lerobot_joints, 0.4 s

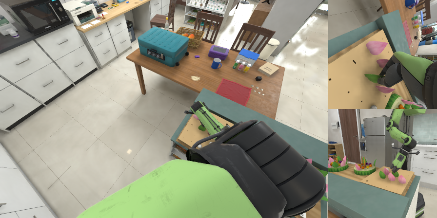R joints -1 29 72 -83 45, 295 -465 97, -58 3 -81, 44 -83 -34, 0, tips 15 36 125, 16 54 126, 6 43 74, -10 40 66. Torso joints 936. Base. Head -28 58. Camera 111 -33 897, 47 -25 -85, -47 -88 0
{"j1.pos": -1.1, "j2.pos": 29.3, "j3.pos": 72.5, "j4.pos": -83.3, "j5.pos": 44.9, "grip.pos": 0, "thumb_x.pos": 14.9, "thumb_y.pos": 35.7, "thumb_z.pos": 124.7, "index_x.pos": 16.2, "index_y.pos": 54.4, "index_z.pos": 125.9, "middle_x.pos": 6.3, "middle_y.pos": 43.4, "middle_z.pos": 73.9, "ring_x.pos": -9.9, "ring_y.pos": 40.2, "ring_z.pos": 65.9, "t1.pos": 935.8, "forward.pos": 0.0, "left.pos": 0.0, "turn_left.pos": 0.0, "pan.pos": -28.1, "tilt.pos": 57.9}

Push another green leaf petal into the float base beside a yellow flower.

{"j1.pos": -1.8, "j2.pos": 29.9, "j3.pos": 75.4, "j4.pos": -85.9, "j5.pos": 45.1, "grip.pos": 0, "thumb_x.pos": 16.0, "thumb_y.pos": 48.8, "thumb_z.pos": 120.9, "index_x.pos": 18.2, "index_y.pos": 42.4, "index_z.pos": 120.9, "middle_x.pos": 6.3, "middle_y.pos": 43.5, "middle_z.pos": 68.6, "ring_x.pos": -9.9, "ring_y.pos": 40.2, "ring_z.pos": 60.6, "t1.pos": 935.8, "forward.pos": 0.0, "left.pos": 0.0, "turn_left.pos": 0.0, "pan.pos": -28.1, "tilt.pos": 57.9}
